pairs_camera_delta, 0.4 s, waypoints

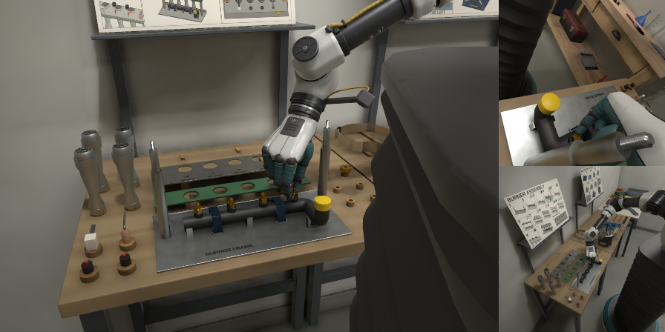R 81 47 671, 2 90 44, -59 36 -72, 4, tips 12 33 125, 16 59 125, 7 43 70, -10 40 62, -21 39 56. Base. Camera 393, -2 -90 -44

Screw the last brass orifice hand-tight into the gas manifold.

position x=+1 y=+0 z=-2 rotation rx=-0.8 ry=-34.9 rz=-16.8 grip=+2 thumb thumb_x=+1 thumb_y=-1 thumb_z=+0 index index_x=+0 index_y=+2 index_z=+0 middle middle_x=+0 middle_y=+0 middle_z=+0 ring ring_x=+0 ring_y=+0 ring_z=+0 little little_x=+0 little_y=+0 little_z=+0 | base forward=+0 left=+0 turn_left=+0.0
